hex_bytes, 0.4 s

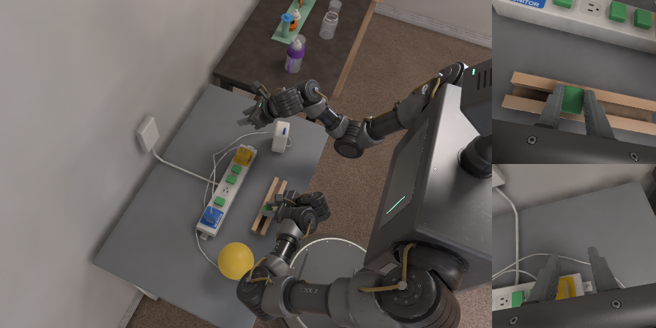R 31 989 731, -61 74 27, 41 0 91, 38. L 119 1132 456, -61 75 27, 41 0 91, 27. Base. Camera 1176, 3 87 48, 100 -4 0

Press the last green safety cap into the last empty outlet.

800800800800800800A89917801778800800800FFF800800800
